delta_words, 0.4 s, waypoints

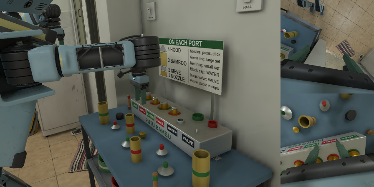R -21 342 978, 1 100 0, -45 0 89, 56. L -450 117 1199, 0 100 1, -66 -1 75, 110. Base. Camera 463, -2 30 95, 100 7 0

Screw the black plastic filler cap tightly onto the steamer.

R left 94 down 34 away 64 tipaway 0 L right 0 tipaway 0 B500500500
